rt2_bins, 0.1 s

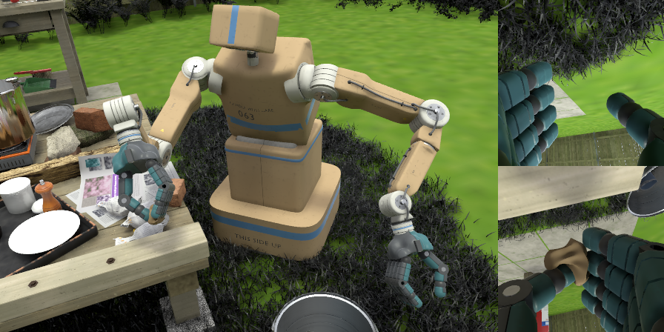R 786 -29 615, 39 46 -80, -59 79 17, 3, tips 0 -17 178, 43 12 182, 14 12 182, -14 12 182, -43 12 182. L 498 638 270, 52 44 -73, -56 82 10, 63, tips 0 46 181, 43 -43 183, 14 -43 183, -14 -43 183, -43 -43 183. Camera 1421 564 1217, -77 -38 -51, -40 91 -7

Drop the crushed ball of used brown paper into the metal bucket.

0 129 148 128 128 123 139 255 128 128 128 128 128 128 128 128 128 128 128 128 128 128 128 128 128 128 128 128 128 151 128 128 128 128 128 128 128 128 128 128 128 128 128 128 128
